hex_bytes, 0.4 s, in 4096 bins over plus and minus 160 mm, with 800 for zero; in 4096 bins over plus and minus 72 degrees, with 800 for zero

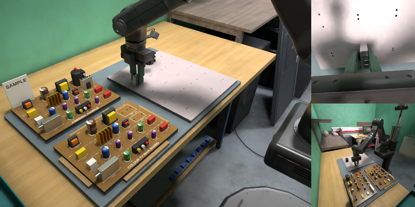R -60 480 786, 0 100 0, 76 0 -65, 23. Camera 1291, 1 60 80, 100 -1 0

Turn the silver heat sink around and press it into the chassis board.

7F97FF798800800800FFF
